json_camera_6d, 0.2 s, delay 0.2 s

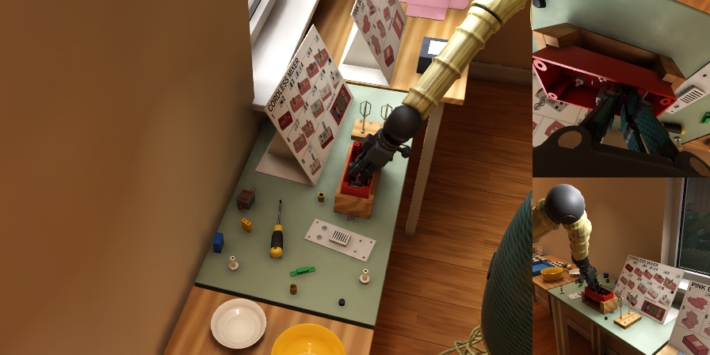R 264 -17 1740, -36 52 77, -29 72 -63, 11. Base. Camera 1393, -4 -67 -74
{"arm": {"position": [0.264, -0.017, 1.740], "rotation": [0.886, 0.450, 0.112, -0.288, 0.722, -0.629], "gripper": 0.011}, "base": [0.000, 0.000, 0.000]}

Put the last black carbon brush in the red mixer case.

{"arm": {"position": [0.261, -0.017, 1.744], "rotation": [0.888, 0.448, 0.107, -0.289, 0.723, -0.628], "gripper": 0.006}, "base": [0.000, 0.000, -0.001]}
